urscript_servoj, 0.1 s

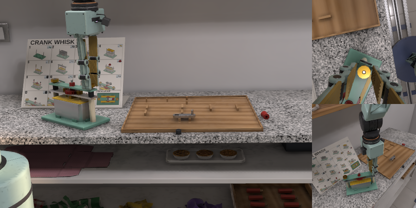R joints 68 12 130 0 38 81, 219 -468 164, 1 0 -100, -51 86 -1, 37. Torso joints 49. Base. Camera -1131 209 492, 79 -55 -27, -58 -81 -3
servoj([1.1899, 0.2052, 2.2696, 0.0084, 0.6615, 1.4083])
rq_move(202)
set_torso([0.049])
set_base([0.000, 0.000, 0.0000])

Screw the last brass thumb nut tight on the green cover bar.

servoj([1.1910, 0.2060, 2.2684, 0.0106, 0.6640, 1.0566])
